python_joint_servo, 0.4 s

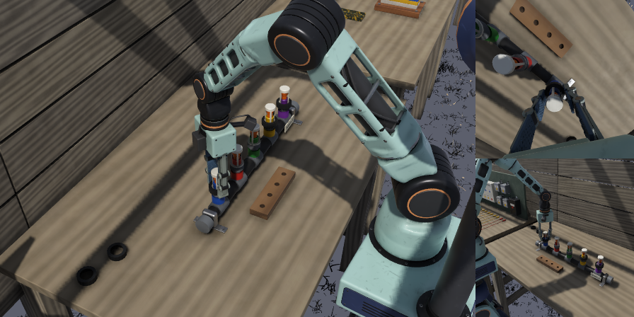R joints -28 35 -36 111 29 44 94, 487 -4 108, 0 0 -100, -87 49 0, 43. Torso joints 415. Base. Camera -74 765 1004, 41 -63 -65, -84 -54 -1
arm.servo_j([-0.490, 0.605, -0.629, 1.935, 0.512, 0.765, 1.645])
arm.gripper.move(0.043)
torso.move(0.415)
base.move(0.000, 0.000, 0.000)

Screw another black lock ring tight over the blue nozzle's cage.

arm.servo_j([-0.624, 0.676, -0.812, 1.935, 0.674, 0.822, 2.336])
arm.gripper.move(0.039)
